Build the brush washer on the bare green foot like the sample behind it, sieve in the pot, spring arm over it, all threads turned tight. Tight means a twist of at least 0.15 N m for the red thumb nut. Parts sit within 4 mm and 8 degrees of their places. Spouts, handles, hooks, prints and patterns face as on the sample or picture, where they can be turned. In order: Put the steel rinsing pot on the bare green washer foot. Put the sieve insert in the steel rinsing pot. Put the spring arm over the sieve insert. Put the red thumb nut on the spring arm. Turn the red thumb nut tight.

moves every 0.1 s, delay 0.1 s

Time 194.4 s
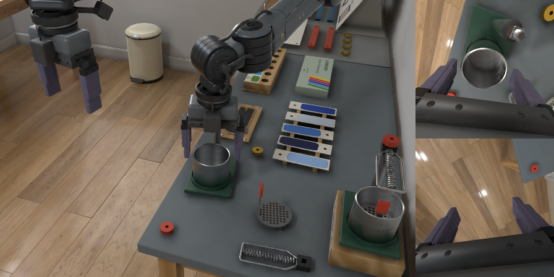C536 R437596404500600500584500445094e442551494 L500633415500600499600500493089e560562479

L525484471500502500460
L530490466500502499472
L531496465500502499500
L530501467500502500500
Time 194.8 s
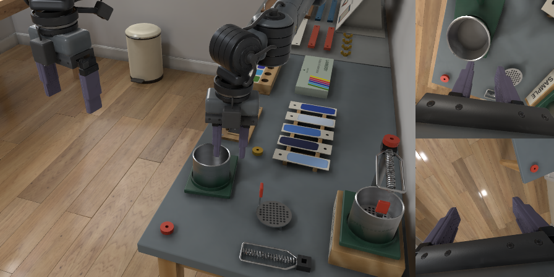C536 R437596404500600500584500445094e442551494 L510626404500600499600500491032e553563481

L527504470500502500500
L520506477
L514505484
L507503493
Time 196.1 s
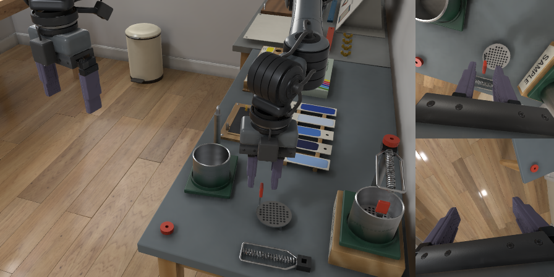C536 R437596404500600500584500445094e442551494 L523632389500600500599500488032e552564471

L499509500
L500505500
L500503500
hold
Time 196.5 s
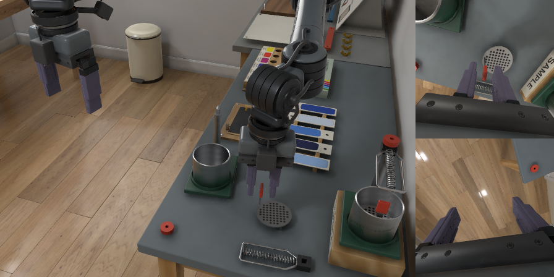C536 R437596404500600500584500445094e442551494 L522636389500600500599500488030e554563469

hold
hold
L499492501500497500500
L496484503500493500500
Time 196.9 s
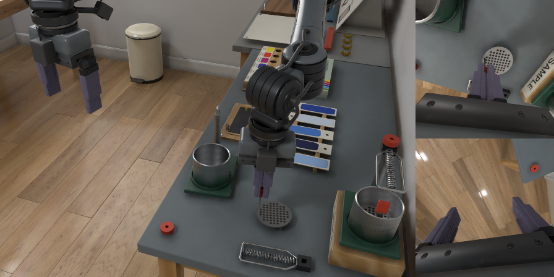C536 R437596404500600500584500445094e442551494 L523636389500600500599500488005e554563469

L491477507500484500500
L487473510500474500500
L484472512500466500500
L482472514500462500500
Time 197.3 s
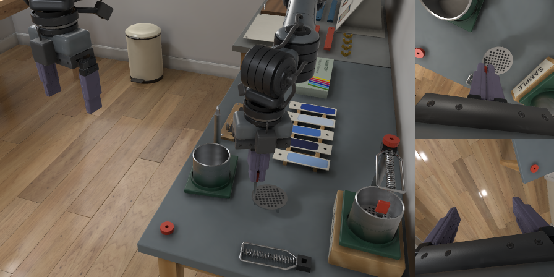C536 R437596404500600500584500445094e442551494 L519627392500600500599500512005e550564475

L481474515500460500500e498500510
L480477516500459500500
L478480517501460500500
L476484518501461500500
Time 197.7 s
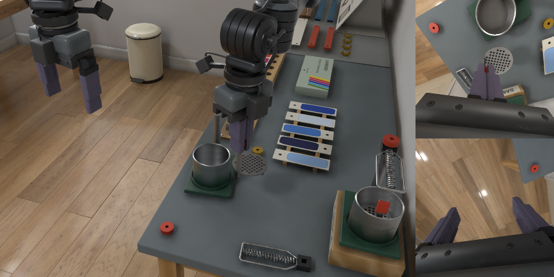C536 R437596404500600500584500445094e442552494 L511615398500600499574500567005e550563480

L476493518500466500500
L479502518500473500500
L485508513500481500500
L490510507500488500500
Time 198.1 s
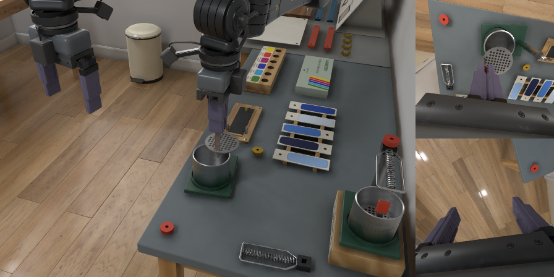C536 R437596404500600500584500445094e442552494 L502611406500600500535500594005e555563479

L495506503500494500500
hold
L500500500
hold
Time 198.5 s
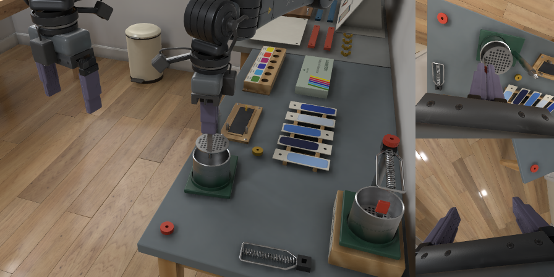C536 R437596404500600500584500445094e442552494 L498614409501600500520500598005e556563478

L500501500
L500505499500500501500
L499510498
L499517499
L500522499
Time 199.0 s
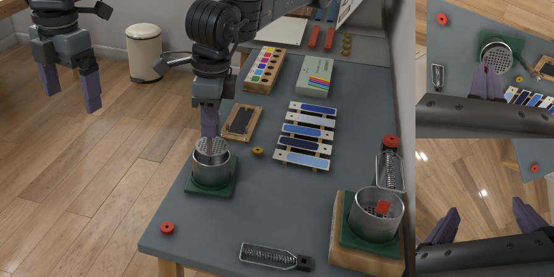C536 R437596404500600500584500445094e442552494 L498617409500600500520500598005e555563479

L500526500
L500526500
L500521500
L500515500500500500527
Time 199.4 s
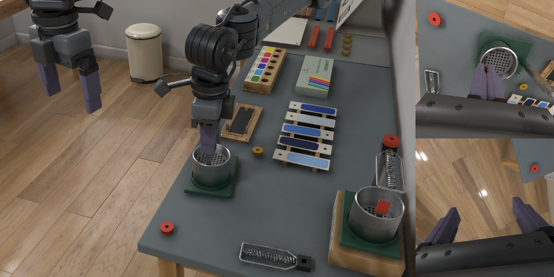C536 R437596404500600500584500445094e442552494 L497628408500600500520500598005e554563478

L500508500
L500503500
L500501500
hold
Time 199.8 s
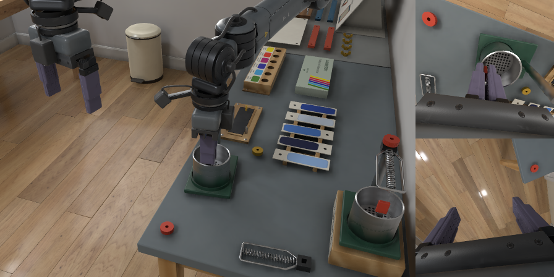C536 R437596404500600500584500445094e442552494 L498632408500600500520500598016e554563478

hold
hold
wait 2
L500490500
L501481499500500500512
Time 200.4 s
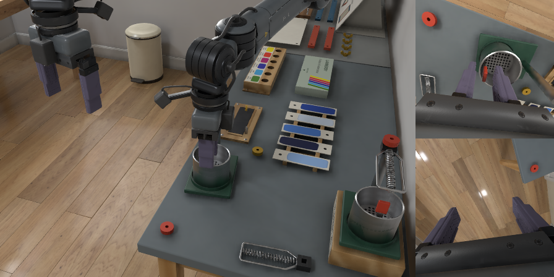C536 R437596404500600500584500445094e442552494 L498632408500600500520500598032e554563478

L503479493
L507480485
L513481473
L519483462
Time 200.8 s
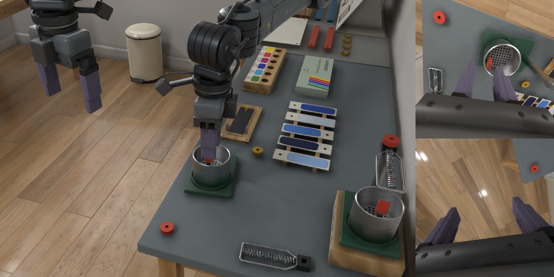C536 R437596404500600500584500445094e442552494 L499623405500600500520500598040e553563478

L523487456
L526492454
L530499455
L531504458499502500500
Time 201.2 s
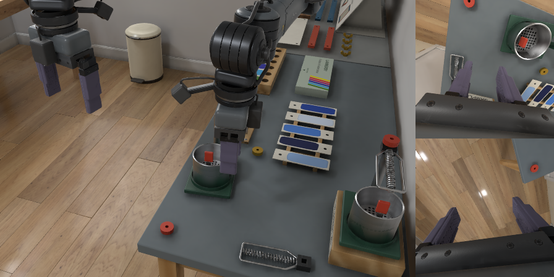C536 R437596404500600500584500445094e442552494 L509618386499600500520500598044e547564468

L528509466499512500500
L523512475500525499500
L517512482500536499500
L514510487499542500500
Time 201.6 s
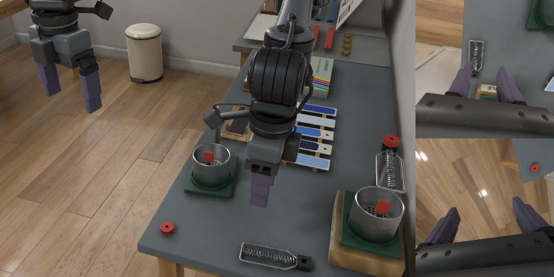C536 R437596404500600500584500445094e442552494 L519621372499600500533500594044e544563458

L512510491499545500500
L511510492500546500500e507497485
L510510493500546500500e510496483
L510510494500546500500
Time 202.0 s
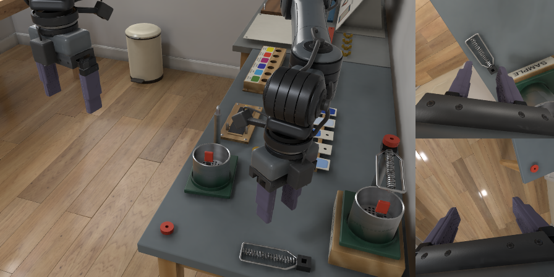C536 R437596404500600500584500445094e442552494 L526626366500600500588500547044e546562452

L509511495500546500500
L508511495500546500500
L508510495500546500500
L508510496500545501500
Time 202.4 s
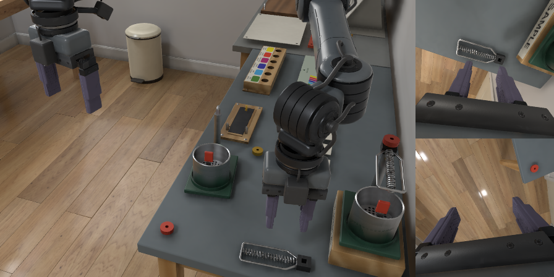C536 R437596404500600500584500445094e442552494 L530631363500600500597500477044e553560444

L509512497500545501500
L509513497500546500500
L509513497500546500500
L509513497500544500500
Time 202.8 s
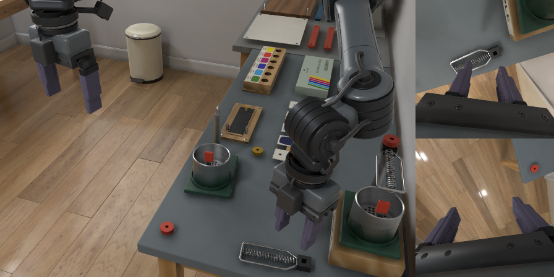C536 R437596404500600500584500445094e442552494 L534636362500600500558500419044e563555435

L509514498500541500500
L508515499500538500500
L507514499500531500500
L507513500500524501500
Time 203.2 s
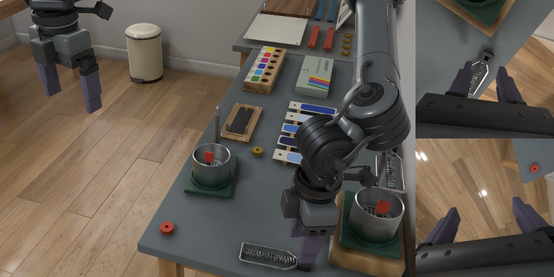C536 R437596404500600500584500445094e442552494 L537642361500600500505500400044e569549427

L505509501500513502500
hold
L501504502501501504500
hold
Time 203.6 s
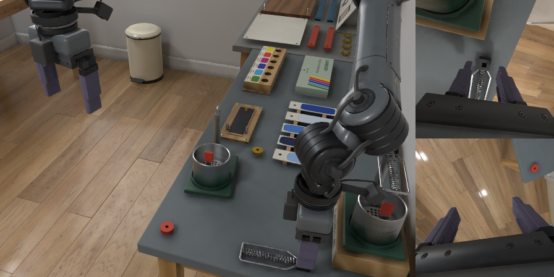C536 R437596404500600500584500445094e442552494 L539645360504600499476500403044e570547425

hold
L500502501
Le497507509
Le492513517
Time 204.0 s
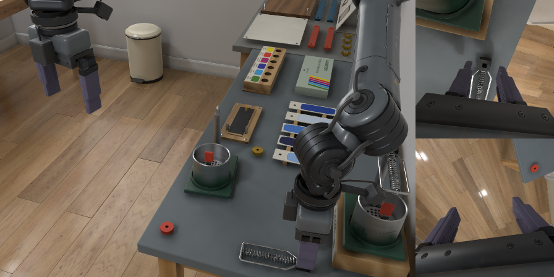C536 R437596404500600500584500445094e442552494 L540645360504600499475500403044e570547425

Le489514519
Le489513519
Le488512519
Le487512519
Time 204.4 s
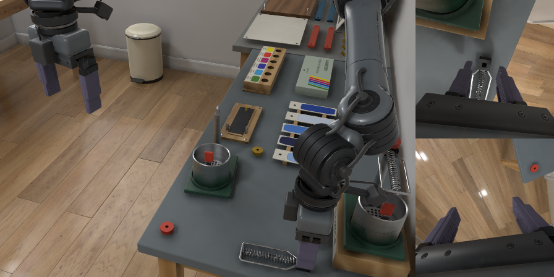C536 R437595404500600500584500445094e442552494 L539645360503600500475501403044e565553431

Le486511519
Le485510518
Le485509516
Le487507513
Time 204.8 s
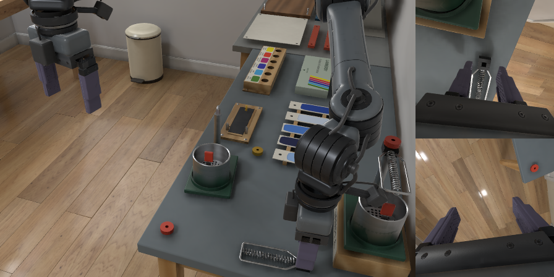C536 R437595404500600500584500445094e442551494 L539645360503600500474501403044e559557438

hold
hold
hold
hold
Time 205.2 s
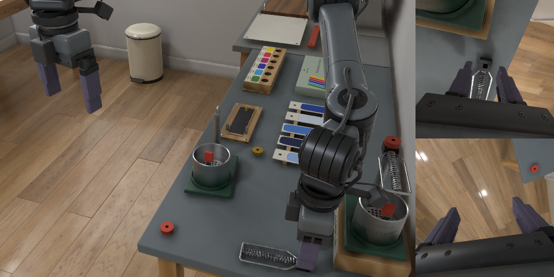C536 R437596404500600500584500445094e442552494 L540646360501600500475500403044e556559441

L500501500
L501506500499499496500
L501512499498499493500
L500514499498500494500
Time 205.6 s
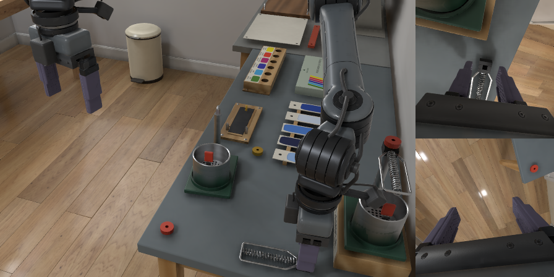C536 R437596404500600500584500445094e442552494 L540648360505600499476500403044e556558441

L500512499499500496460
L501508500499500498460
L500505500500500500460
L500503501500500500500
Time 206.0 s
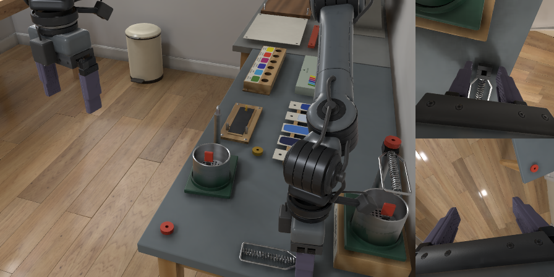C536 R437596404500600500584500445094e442552494 L540652360510600497476500403044e557557439

hold
L500501500500500500470
hold
hold
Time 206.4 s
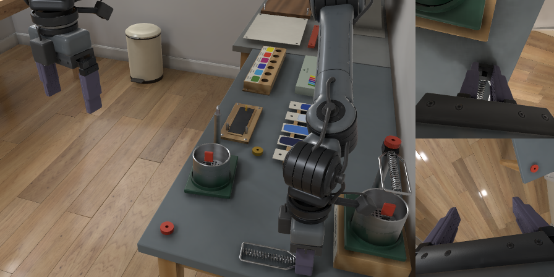C536 R437596404500600500584500445094e442552494 L540653360509600497476500403023e557557438

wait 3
L498493502
L494484506500498501500
L488477515500491503500
L484474524501484505500
